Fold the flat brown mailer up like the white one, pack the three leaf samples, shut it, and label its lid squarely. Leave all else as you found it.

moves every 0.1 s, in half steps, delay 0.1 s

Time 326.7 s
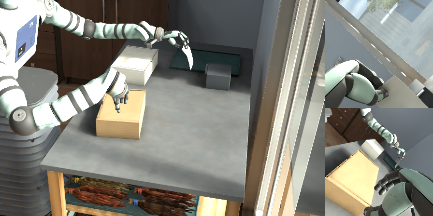C531 R473700589504598517523483596036t513515604i518563605m503563605e404685537 L535700726571569489431572511000t513466604i517458605m503455604e419696758

hold
L477490462498514494500
L456486425494528490500
L450486414493534488500
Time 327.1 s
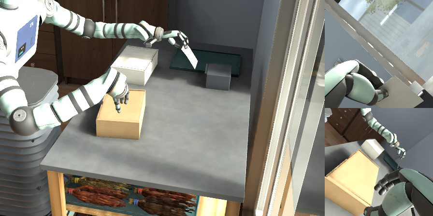C531 R473700589504598517523483596036t513515604i518563605m503563605e404685537 L534700722572568485433573513000t513466604i517458605m503455604e418696758

L451486412493536488500
L453488411493536488500
L453488411493534488500
L453486411492534486500
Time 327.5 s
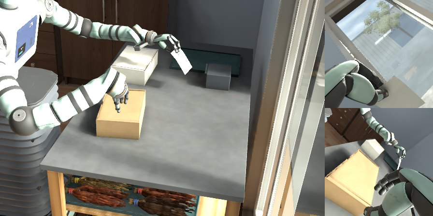C531 R473700589504598517523483596036t513515604i518563605m503563605e404685537 L523697702571560464445580525000t513466604i517458605m503455604e416696760

L451486412493536488500
L451490416494538490500
L449492423495538491500
L446496431498538494500
